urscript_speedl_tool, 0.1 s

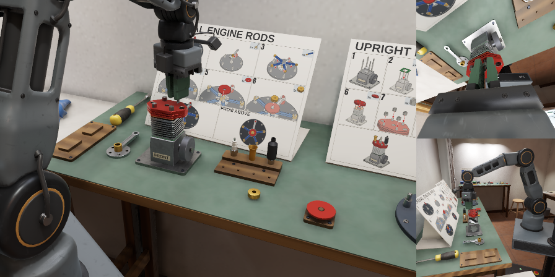R -61 319 801, 0 100 0, 75 0 -66, 9. Base. Camera 488, 1 48 88, 100 -2 0

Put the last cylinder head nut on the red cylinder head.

speedl(in_tool([0.002, -0.001, 0.025, 0.00, 0.00, 0.00]), a=5)
rq_move(238)
set_base([0.000, 0.000, 0.00])
